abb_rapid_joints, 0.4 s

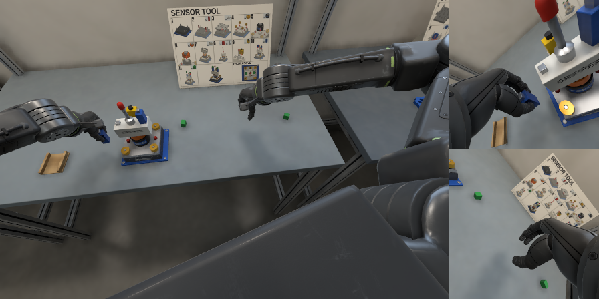R joints 106 67 -125 124 46 -54 75, 490 -261 132, 0 0 -100, 100 -1 0, 33, tips 12 16 105, 19 62 106, 5 62 106, -8 33 56, -18 33 50. L joints 98 44 -118 100 54 -48 71, 590 189 116, 0 0 -100, -100 7 0, 17, tips 13 -24 104, 20 -53 105, 6 -53 105, -9 -36 47, -18 -35 43. Torso joints 746. Base. Head -23 57. Camera 119 -26 583, 50 -21 -84, -39 -92 0
T_ROB_R: MoveAbsJ [106.3,66.8,-124.5,123.6,46.1,-54.5,75.0], vmax, fine, tool0;
T_ROB_R: g_MoveTo 33.4;
T_ROB_R: Set_thumb [12.2,16.4,104.6];
T_ROB_R: Set_index [19.4,62.4,105.7];
T_ROB_R: Set_middle [5.3,62.4,105.6];
T_ROB_R: Set_ring [-8.5,33.4,55.5];
T_ROB_R: Set_little [-18.1,32.9,49.8];
T_ROB_L: MoveAbsJ [97.9,44.4,-117.6,99.6,53.7,-47.9,70.7], vmax, fine, tool0;
T_ROB_L: g_MoveTo 16.7;
T_ROB_L: Set_thumb [13.4,-23.5,104.4];
T_ROB_L: Set_index [20.4,-52.8,105.2];
T_ROB_L: Set_middle [6.2,-52.9,105.0];
T_ROB_L: Set_ring [-8.7,-35.9,46.6];
T_ROB_L: Set_little [-18.4,-34.9,42.9];
Set_torso [746.2];
Set_base [0.0,0.0,0.0];
Set_head [-22.8,57.2];

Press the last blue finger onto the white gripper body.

T_ROB_R: MoveAbsJ [106.4,66.9,-124.6,123.7,46.0,-54.5,75.0], vmax, fine, tool0;
T_ROB_R: g_MoveTo 33.6;
T_ROB_R: Set_thumb [12.3,16.5,104.7];
T_ROB_R: Set_index [19.4,62.8,105.7];
T_ROB_R: Set_ring [-8.5,33.7,54.8];
T_ROB_R: Set_little [-17.5,33.1,49.2];
T_ROB_L: MoveAbsJ [100.8,44.9,-116.6,101.0,57.5,-49.5,67.6], vmax, fine, tool0;
T_ROB_L: g_MoveTo 2.2;
T_ROB_L: Set_thumb [15.9,-44.5,97.3];
T_ROB_L: Set_index [18.8,-42.4,102.3];
T_ROB_L: Set_middle [5.1,-43.7,101.2];
T_ROB_L: Set_ring [-8.9,-35.3,47.1];
T_ROB_L: Set_little [-18.1,-34.9,43.0];
Set_base [0.0,0.1,0.0];
